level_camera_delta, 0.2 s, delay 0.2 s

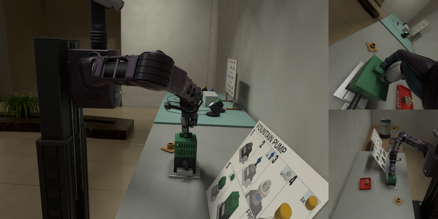R 91 321 970, 1 100 0, 10 0 99, 9, tips 11 26 105, 19 46 106, 5 48 105, -9 36 47, -18 35 43. Base. Camera 473, 1 23 97, 100 -3 0

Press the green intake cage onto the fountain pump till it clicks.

R498515500500500501491t503522493i498488495m500493497r500499500l500500500 B500500500
